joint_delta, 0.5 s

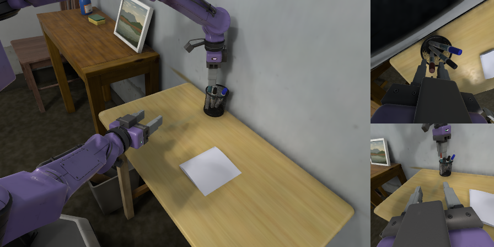R joints 76 -1 57 84 -63 38 -57, 428 257 129, 35 92 -16, 93 -34 10, 55. L joints 107 14 -32 54 52 -65 -19, 598 515 137, 8 1 -100, 10 -100 0, 30. Torso joints 771. Camera 585 -304 618, -7 75 -66, 99 15 7

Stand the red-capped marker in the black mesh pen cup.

R500501500502500501499500 L614438466640511501474500
